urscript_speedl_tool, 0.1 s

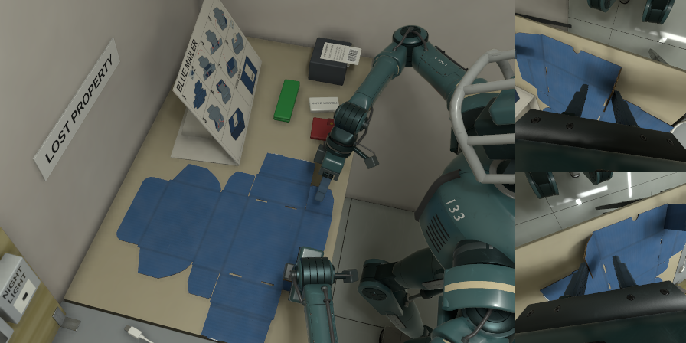R 160 1078 743, -25 91 -32, -28 -38 -88, 45. L 94 1077 511, -5 91 41, -23 39 -89, 44. Base. Camera 1150, 0 80 60, 100 0 0

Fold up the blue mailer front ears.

speedl(in_tool([0.004, 0.103, 0.067, -0.08, 0.36, -0.06]), a=5) # right
rq_move(152) # right
speedl(in_tool([-0.005, -0.099, 0.057, 0.04, 0.36, 0.05]), a=5) # left
rq_move(154) # left
set_base([0.000, 0.000, 0.00])
